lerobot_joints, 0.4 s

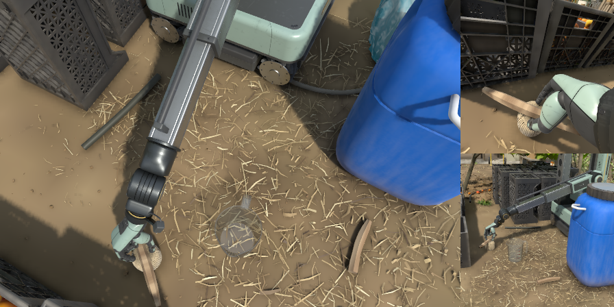R joints 85 73 225 225 -15 -40 61, 134 -929 88, 34 -13 -93, -63 -76 -12, 23, tips 15 20 124, 15 74 125, 7 43 68, -10 41 62. Torso joints 28. Camera 407 -966 1040, -18 38 -91, 90 44 0
{"j1.pos": 84.7, "j2.pos": 72.8, "j3.pos": 225.2, "j4.pos": 225.2, "j5.pos": -14.7, "j6.pos": -39.7, "j7.pos": 61.3, "grip.pos": 24, "thumb_x.pos": 15.4, "thumb_y.pos": 20.0, "thumb_z.pos": 124.2, "index_x.pos": 15.2, "index_y.pos": 73.8, "index_z.pos": 125.4, "middle_x.pos": 6.6, "middle_y.pos": 43.0, "middle_z.pos": 67.8, "ring_x.pos": -9.9, "ring_y.pos": 40.6, "ring_z.pos": 61.6, "t1.pos": 28.4}

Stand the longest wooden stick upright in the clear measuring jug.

{"j1.pos": 84.5, "j2.pos": 73.3, "j3.pos": 220.2, "j4.pos": 220.3, "j5.pos": -17.2, "j6.pos": -39.3, "j7.pos": 62.7, "grip.pos": 27, "thumb_x.pos": 15.5, "thumb_y.pos": 18.4, "thumb_z.pos": 124.2, "index_x.pos": 15.2, "index_y.pos": 75.1, "index_z.pos": 125.4, "middle_x.pos": 6.6, "middle_y.pos": 44.0, "middle_z.pos": 73.8, "ring_x.pos": -9.9, "ring_y.pos": 40.6, "ring_z.pos": 65.5, "t1.pos": 28.4}
